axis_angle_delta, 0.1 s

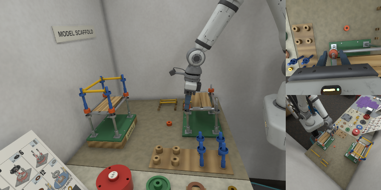R 485 144 965, 20 5 -98, 27 -96 0, 40. Base. Camera 262 864 1317, 50 -79 -35, -86 -49 -14

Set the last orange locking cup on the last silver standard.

position: 0.4 -0.1 1.9; rotation: 0.28 0.14 -0.95 1.6
base: 0.0 0.0 0.0
